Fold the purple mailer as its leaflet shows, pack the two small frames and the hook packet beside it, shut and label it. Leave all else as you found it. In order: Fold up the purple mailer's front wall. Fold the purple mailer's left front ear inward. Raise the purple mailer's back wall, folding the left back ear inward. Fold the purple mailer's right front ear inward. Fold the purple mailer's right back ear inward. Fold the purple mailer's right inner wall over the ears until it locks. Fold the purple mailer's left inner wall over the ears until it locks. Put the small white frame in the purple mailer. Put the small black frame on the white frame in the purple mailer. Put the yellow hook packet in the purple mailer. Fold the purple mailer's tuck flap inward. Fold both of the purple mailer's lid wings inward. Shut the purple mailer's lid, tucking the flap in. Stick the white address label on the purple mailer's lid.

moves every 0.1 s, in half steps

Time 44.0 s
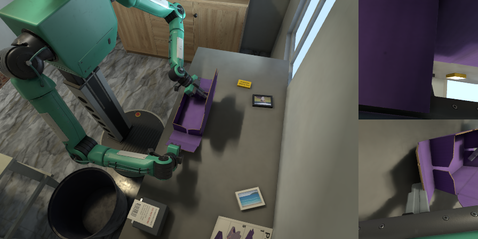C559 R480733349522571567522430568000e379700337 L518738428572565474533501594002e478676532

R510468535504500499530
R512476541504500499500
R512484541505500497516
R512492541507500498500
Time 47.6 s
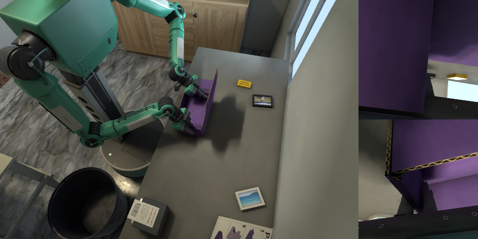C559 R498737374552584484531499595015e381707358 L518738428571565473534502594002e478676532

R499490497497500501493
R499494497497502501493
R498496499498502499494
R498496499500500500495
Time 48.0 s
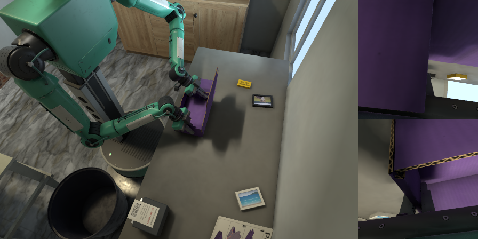C559 R498737373552584483531501595010e382707358 L519738428571565473534502594002e478676532

R498494499500500500495
R498494499502502501495
R498496499503502499500
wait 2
R500500500503502499507
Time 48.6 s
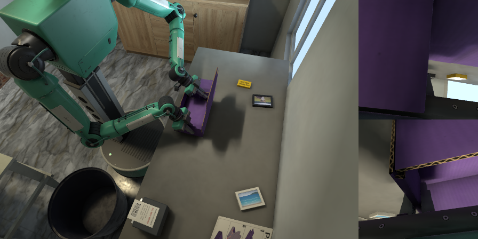C559 R498736373551584482530502595010e382707358 L519738428571565473534502594002e478676532

R500504500500502500500
R501512498498500499500
R501522496496500501500
R501528496493500502500
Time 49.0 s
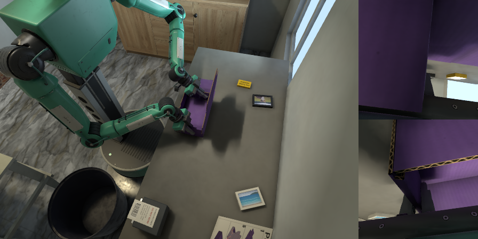C559 R498739373552584483529502596011e382707358 L519738428572565474533500594002e478676532

R502530494491500503500
R502538494488500505507
R500542492486502506500
R498534493486504506500
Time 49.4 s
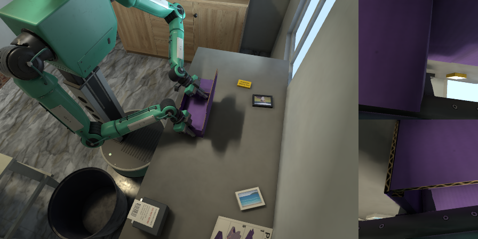C559 R499742373551583479528507596013e383706358 L519738428572565474533500594002e478676532

R496534492486504506507
R498536493
R498534493489504503507
hold
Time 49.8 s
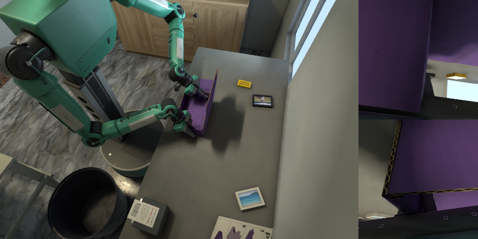C559 R499743372550584477527510596014e384706358 L519738428572565474533500594002e478676531

hold
hold
R497530495496506501490
R499526496498506499500
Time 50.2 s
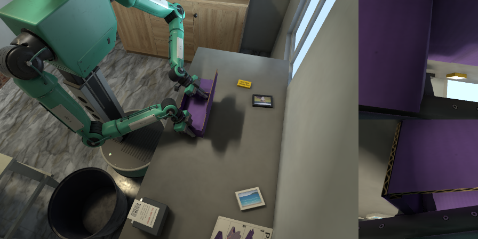C559 R499743372549584478527509596013e384706359 L519738428572565474533500594002e478676531

R501518498503506497500 L496506499
R500510500508504496500 L495506494502498501518
R501506503508502494494 L493504487503498503500e508506481
R502500501504502495495 L491502481505498504539e510506476
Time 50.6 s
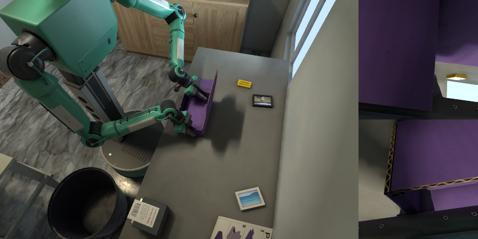C559 R499743373550585484529501596009e382707358 L518739427571566476533500595030e479677530

R502500501499502496495 L489500476505498504500e507510471
R500500500499502496495 L487498473505496506514e506510468
L485498468504494514500
L483500461504494522500
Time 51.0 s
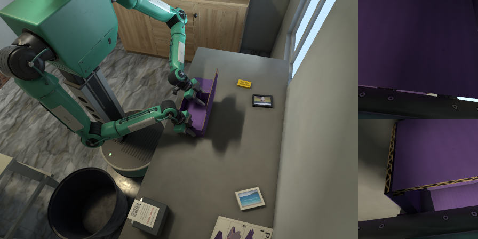C559 R499743373551584484529500596009e382707359 L516739421566572481530499595055e480679524

L489506453506496529500
L499508448508498534500
R497502501499500497500 L511508451507500531500
L518502462506500523500
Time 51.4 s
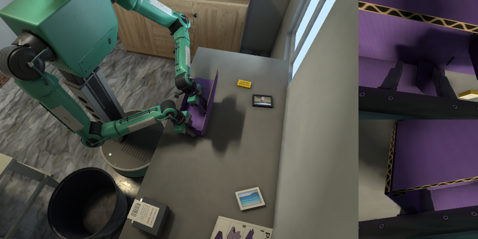C559 R499743373551585484529500596009e382707359 L517741411549586485529500596055e484680512

L512496481504500514500
L502484494
L487462507e512486508
L478442516e514480521
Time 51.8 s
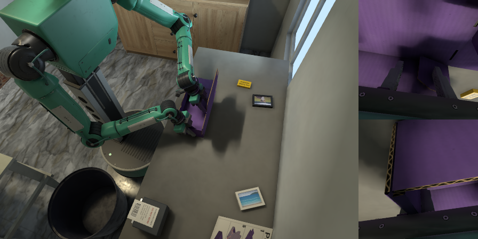C559 R499743373551584484529500596009e382707359 L516735410545588486529500596055e487678510

L475430534497502503500e510474541
L476432551494502506500e503468564
L482448572488504513500e494458592
L488466586481506519500e485448617
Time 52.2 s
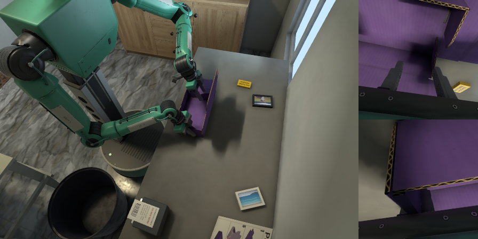C559 R499743373551584484529500596009e382707359 L512723422539590480530508595055e487671523

L491482596477508526500
L496490595474508530491
L501496592474508530500
R498502499503500497500 L505500592474508530483
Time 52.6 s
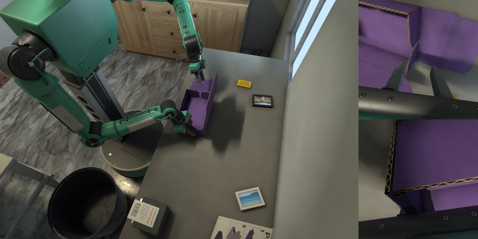C559 R499743373551584484529500596009e382707359 L512722442518591461532532589037e481657549

R499502497506500495500 L510508591474510530500
R499500497508502496500 L517514589475508528488
R497500497508502494500 L519520588475508528500
R497502497508500494500 L520526584474508530490
